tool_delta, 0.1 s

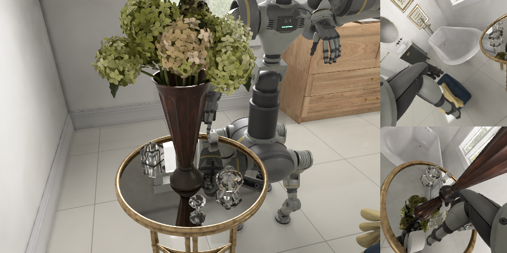R 62 485 884, 1 100 0, -27 0 -96, 61, tips 12 -10 103, 13 89 103, 5 37 63, -8 34 55, -18 33 50. L 439 275 973, 0 100 0, -15 0 99, 81, tips 13 10 103, 18 -89 104, 3 -90 105, -11 -90 102, -24 -88 86. Camera 1437, -1 48 87, 100 2 0

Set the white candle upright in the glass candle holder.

R500497502500503496493t500503501i499489502m500500500r500500499l500500500 L500500500
